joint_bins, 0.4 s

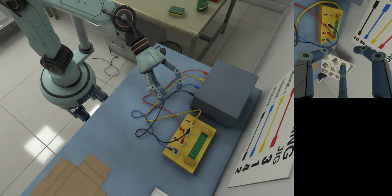R joints -20 -7 102 -59 38 73, 575 59 241, 77 -24 -59, 56 -19 81, 59, tips 0 -37 147, 32 19 147, -33 19 147. Torso joints 55. Base. Camera 723 -209 744, -33 37 -87, 81 58 -6

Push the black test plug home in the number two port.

done
